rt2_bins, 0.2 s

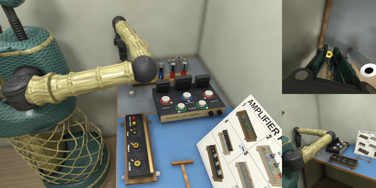R 499 264 78, 0 9 -100, -6 -99 -9, 18. Base. Camera 526 -875 685, 5 76 -64, 99 -11 -5

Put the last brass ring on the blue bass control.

0 128 118 158 128 128 128 236 128 128 128
